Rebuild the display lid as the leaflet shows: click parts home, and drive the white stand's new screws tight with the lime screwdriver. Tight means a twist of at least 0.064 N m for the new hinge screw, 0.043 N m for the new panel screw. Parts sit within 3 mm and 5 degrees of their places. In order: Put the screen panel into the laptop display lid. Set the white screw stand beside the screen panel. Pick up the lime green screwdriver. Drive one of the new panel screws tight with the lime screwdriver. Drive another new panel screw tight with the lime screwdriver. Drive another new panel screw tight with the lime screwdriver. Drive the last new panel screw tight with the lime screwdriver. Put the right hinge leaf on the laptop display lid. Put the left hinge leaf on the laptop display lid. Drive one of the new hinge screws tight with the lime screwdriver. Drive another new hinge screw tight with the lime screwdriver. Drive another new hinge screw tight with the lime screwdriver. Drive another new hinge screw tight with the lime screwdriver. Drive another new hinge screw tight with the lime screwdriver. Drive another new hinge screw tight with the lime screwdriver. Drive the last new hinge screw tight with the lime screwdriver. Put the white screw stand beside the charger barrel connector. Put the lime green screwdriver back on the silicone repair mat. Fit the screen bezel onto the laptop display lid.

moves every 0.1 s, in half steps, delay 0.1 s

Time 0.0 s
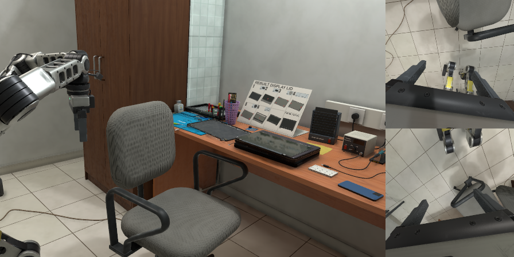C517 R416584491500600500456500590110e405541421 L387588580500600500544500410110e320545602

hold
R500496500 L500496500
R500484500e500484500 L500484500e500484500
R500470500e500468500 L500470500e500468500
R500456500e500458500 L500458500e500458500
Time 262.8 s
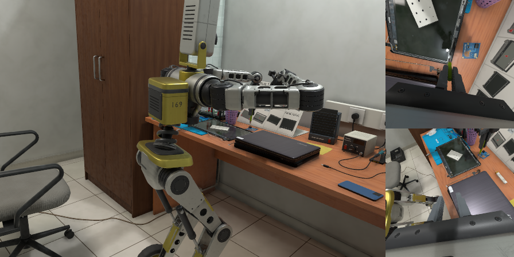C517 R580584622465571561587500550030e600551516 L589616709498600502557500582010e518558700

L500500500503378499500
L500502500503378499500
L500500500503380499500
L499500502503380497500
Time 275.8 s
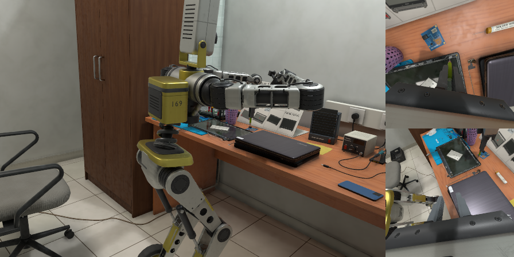C517 R580584622465571561587500550030e600550516 L589619709498600502526502403010e518560700

hold
L500498500500490500500
L500494500500474500500
L500490500501446498500
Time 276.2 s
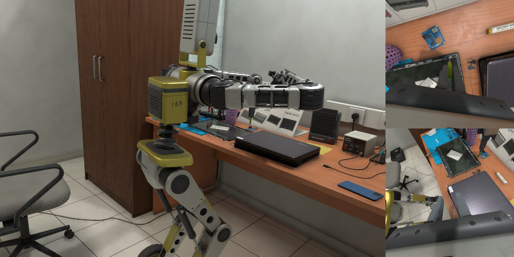C517 R580584622465571561587500550030e600550516 L589619709498600502534502406010e518560700

L500488500501418498500
L500490500503396499500
L502492501503386499500
L502492501503380497500
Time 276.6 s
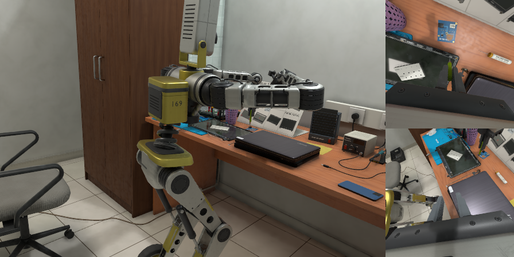C517 R580584622465571561587500550030e600550516 L589617709498600502587503452010e518559700

L500492500503380497500
L500494500503380497500
Re499500502 L500498500503380497500e500492500
L500500500501378498500
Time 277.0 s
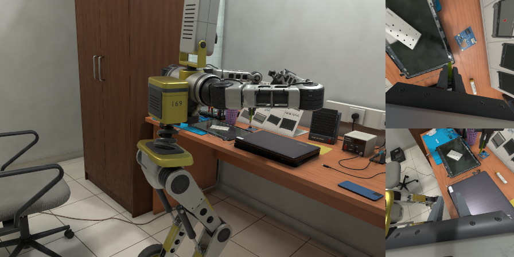C517 R580584622465571561587500550030e600550516 L589616709498600502592501538010e518558700

L500500500501378498500
L500500500503380499500
L500502500503380497500
L499500502503380497500
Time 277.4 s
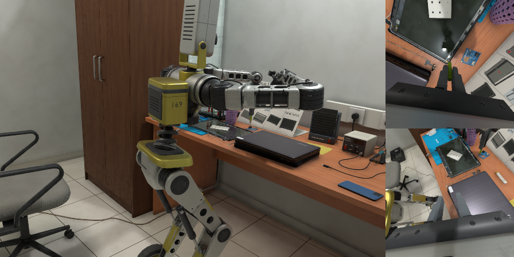C517 R580584622465571561587500550030e600550516 L589616709498600502527499596010e518558700

L499500502503380499500
L500500500503380499500
L501500498503378499500
L500500500503378499500
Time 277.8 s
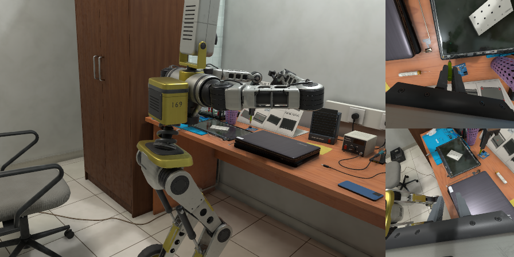C517 R580584622465571561587500550030e600550516 L589616709498600502442497581010e518558700

L500500500503380499500
L500500500503380497500
L500500500503380497500
L498500499503380499500
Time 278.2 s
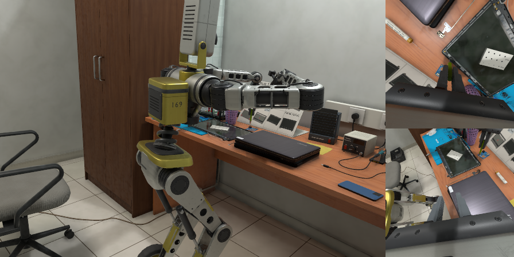C517 R580584622465571561587500550030e600550516 L589616709498600502400498505010e518558700

L498500499503380499500
L500500500503378497500e499494502
L500500500501378496500
L500498500501380498500
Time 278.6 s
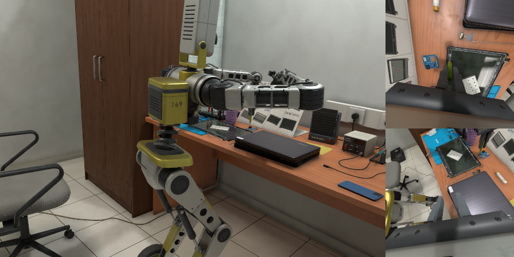C517 R580584622465571561587500550030e600550516 L589616709499600502434500424010e518558700

L500500500503388499500
L501500498503430499500
L500500500500474500500
hold
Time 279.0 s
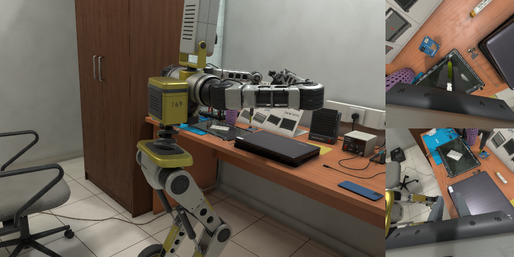C517 R580584622465571561587500550030e600550516 L589616709498600502482501402010e518558700

hold
hold
L498508499
L498514499500498500500
L500516500
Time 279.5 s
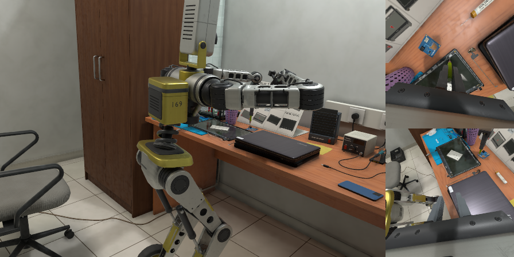C517 R580584622465571561587500550030e600550516 L588617709498600501483501402010e518558700

L500512500
L500508500
L500506500
L500504500
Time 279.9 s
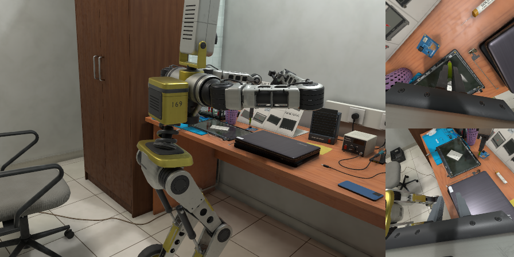C517 R580584622465571561587500550030e600550516 L588619709498600501484501401010e518559700

L500504500500508500500
L500504500500550500500
L500504500497594501500
L499504502497616503500
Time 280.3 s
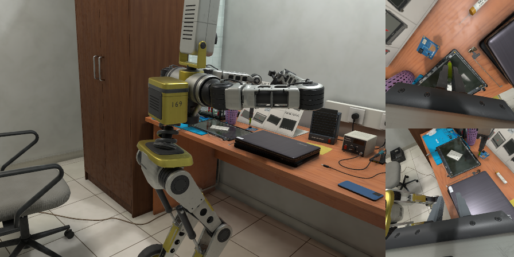C517 R580584622465571561587500550030e600550516 L589619709498600502450501413010e518559700

L500504500497620503500
L500504500497622501500
L500504500497622501500
L499504502497620501500
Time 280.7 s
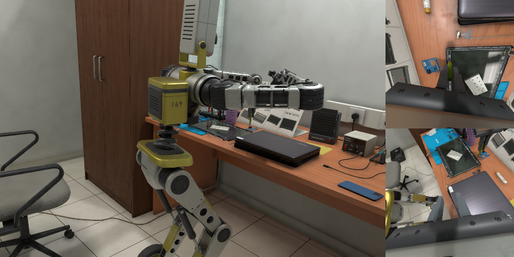C517 R580584622465571561587500550030e600550516 L589619709498600501403499475010e518560700

L499504502497620501500
L502504501497620501500
L502504501499620502500
L502504501499622502500
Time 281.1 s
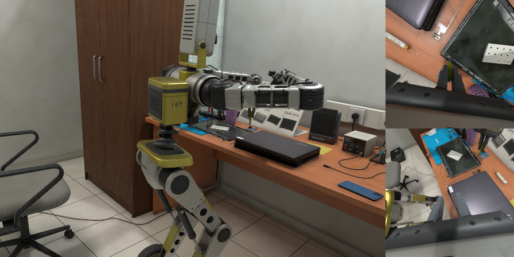C517 R580584622465571561587500550030e600550516 L589619709498600501420498559010e518560700

L500504500497622501500
L500504500497620501500
L502504501497620501500
L502504501497622503500
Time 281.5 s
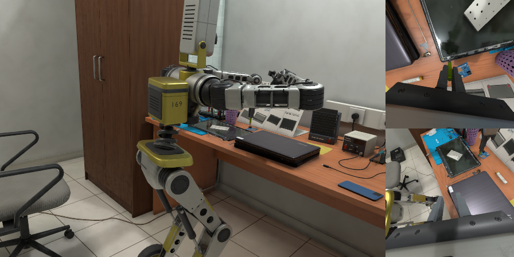C517 R580584622465571561587500550030e600550516 L589619709498600502497498600010e518560700

L500504500497622503500
L500504500497620501500
L500504500497620501500
L500504500497622503500
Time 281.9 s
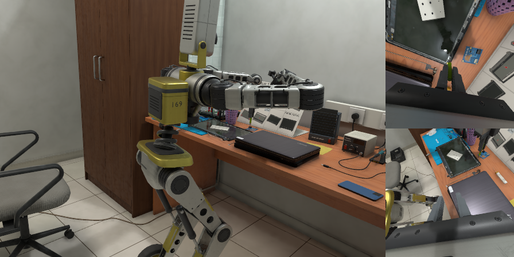C517 R580584622465571561587500550030e600550516 L589619709499600502576500565010e518560700

L500504500497622503500
L500504500497622503500
L498504499497622501500
L498504499497622501500e501494503
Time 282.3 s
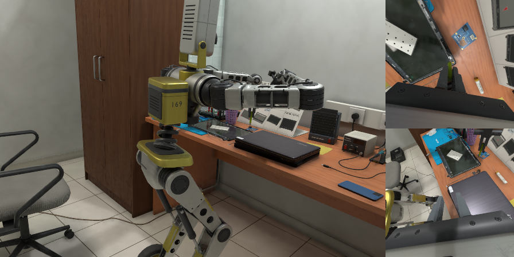C517 R580584622465571561587500550030e600550516 L589619709498600502598502480010e518560700

L500504500497622503500
L500504500499622504500
L500506500499612502500
L499506502497570501500
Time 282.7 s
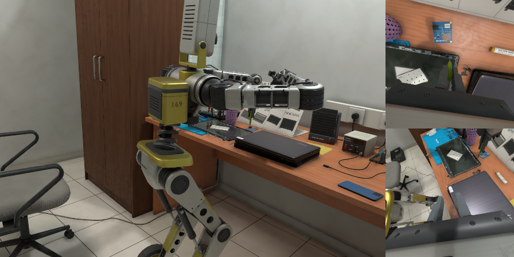C517 R580584622465571561587500550030e600550516 L589619709498600502546503411010e518559700

L500506500499526502500
L500506500499506502500
hold
hold
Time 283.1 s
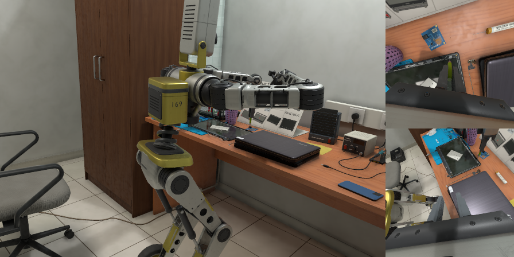C517 R580584622465571561587500550030e600550516 L589619709498600502526502404010e518559700

hold
L498500499500488500500
L498494499500472500500
L500490500500446500500
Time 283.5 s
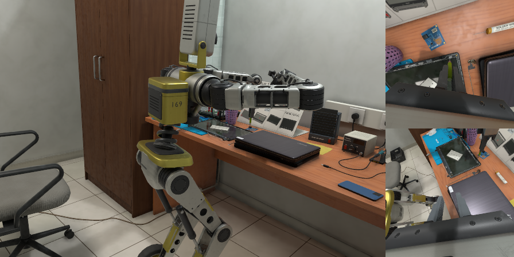C517 R580584622465571561587500550030e600550516 L589619709498600502532502405010e518559700

L503488499503418499500
L503490499503396497500
L502492501503386497500
L499492502501382496500
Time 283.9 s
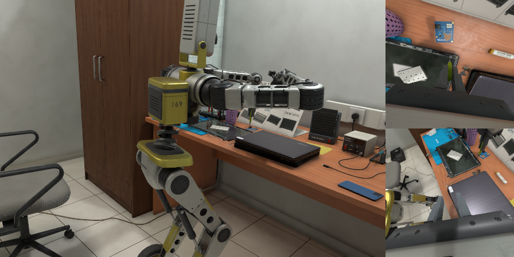C517 R580584622465571561587500550030e600550516 L589617709498600502582503443010e518559700

L500492500501380498500
L500494500503378499500
L503498499503380499500
L502500501503380497500
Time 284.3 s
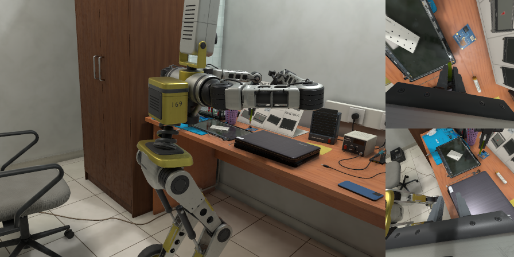C517 R580584622465571561587500550030e600550516 L589616709498600502592501539010e518558700

L499500502503380497500
L499500502503380497500
L500500500503378499500e500494500
L500500500503378499500
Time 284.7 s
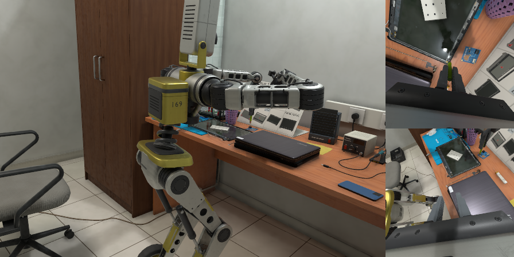C517 R580584622465571561587500550030e600550516 L589616709498600502537499593010e518558700

L500500500503380497500
L498500499503380497500
L497500501503380499500
L500500500501380498500
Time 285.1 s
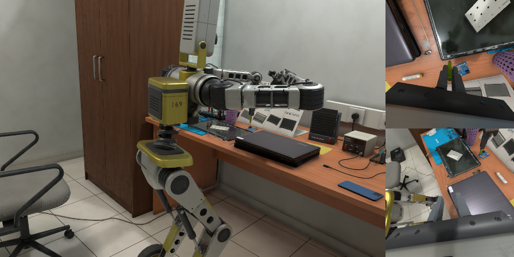C517 R580584622465571561587500550030e600550516 L589616709498600502450497587010e518558700

L501502498501380498500
L500500500503378499500
L500500500503378499500
L500500500503380497500
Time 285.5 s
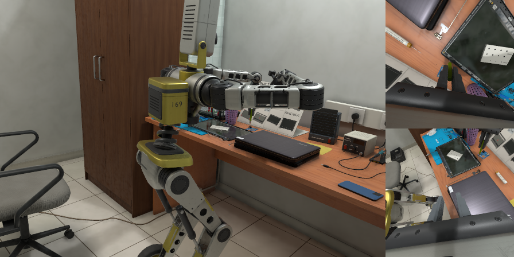C517 R580584622465571561587500550030e600550516 L589616709498600501401498515010e518558700

L498500499503380499500
L498500499503380499500
L501500498503380499500e502494501
L500500500503378499500
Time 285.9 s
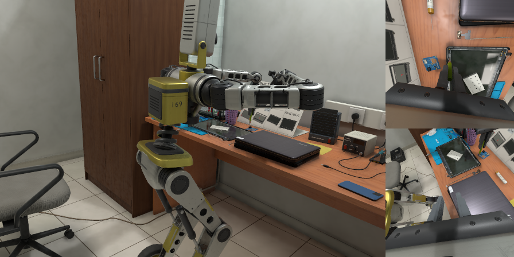C517 R580584622465571561587500550030e600550516 L588616709498600502427500432010e518558700

L500498500503386499500
L500500500501430498500
L500500500501476498500
L500500500500496500500
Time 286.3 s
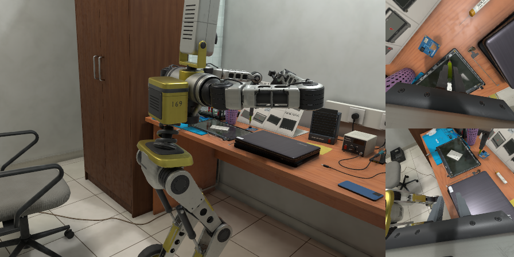C517 R580584622465571561587500550030e600550516 L589616709498600502483501401010e518557700

hold
hold
hold
L500508500
